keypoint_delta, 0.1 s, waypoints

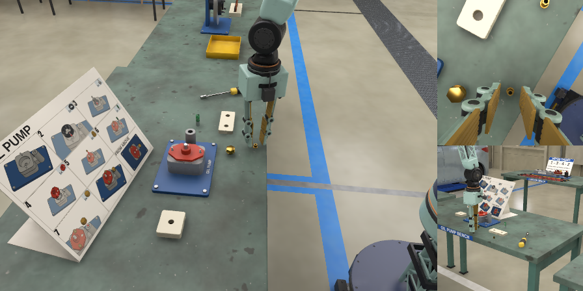R 132 651 845, 0 100 0, 97 -1 25, 34. Camera 691, 1 63 78, 100 -2 0

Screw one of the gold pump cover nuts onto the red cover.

R500514500501500497499500504
